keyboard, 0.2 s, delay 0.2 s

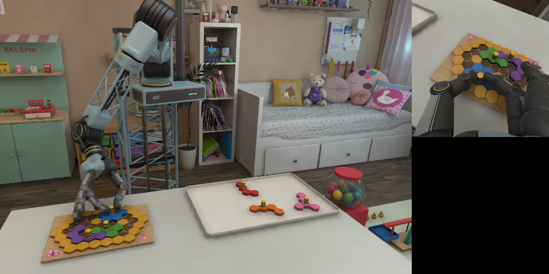R -291 495 783, 43 63 -65, -78 -10 -62, 13, tips 0 -19 176, 30 94 176, 0 17 178, -30 95 176. Camera 541, 1 32 95, 100 -2 0

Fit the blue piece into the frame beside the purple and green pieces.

> d2 r14 w1 z17 thumb 0 -3 0 index 0 16 -9 middle 0 5 0 ring 0 14 -8
